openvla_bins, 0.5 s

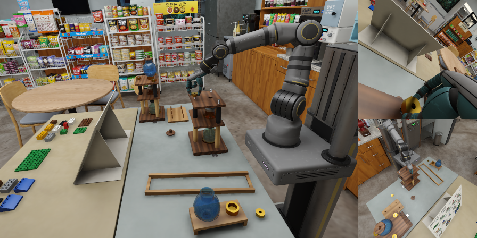R 72 -118 955, 6 89 46, -94 -10 31, 13, tips 13 22 105, 13 58 105, 5 37 53. Base. Camera 615, -5 -89 -46

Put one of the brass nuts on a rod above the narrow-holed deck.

128 133 130 128 128 128 44 128 119 130 128 137 129 128 128 128 128 128 128
